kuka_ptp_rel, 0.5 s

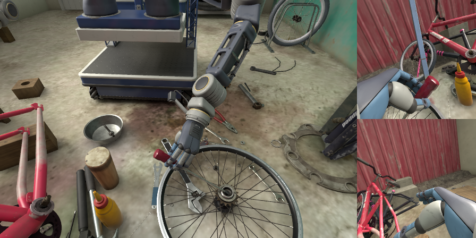R joints 59 51 -11 127 -71 -83 73, 535 -417 411, 68 61 -41, 71 -69 15, 81, tips 13 -10 103, 18 89 104, 3 90 105, -11 90 102. L joints 62 98 57 89 -37 -9 -21, 796 226 215, 31 -52 -80, -95 -11 -29, 20, tips 12 -18 105, 18 -50 105, 3 -50 105, -11 -48 102. Torso joints 37. Camera 1055 269 598, -74 -6 -67, -8 100 -1

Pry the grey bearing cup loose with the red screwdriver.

L: PTP_REL {A1 -4.52, A2 -3.46, A3 -5.61, A4 1.99, A5 3.19, A6 -7.80, A7 -1.44}
L: GRIP(3.5)
L: SET_thumb({thumb_x 2.4, thumb_y -22.4, thumb_z -12.1})
L: SET_index({index_x -1.5, index_y 12.8, index_z -7.9})
L: SET_middle({middle_x 0.7, middle_y 7.5, middle_z -2.6})
L: SET_ring({ring_x 1.0, ring_y 5.1, ring_z -1.5})
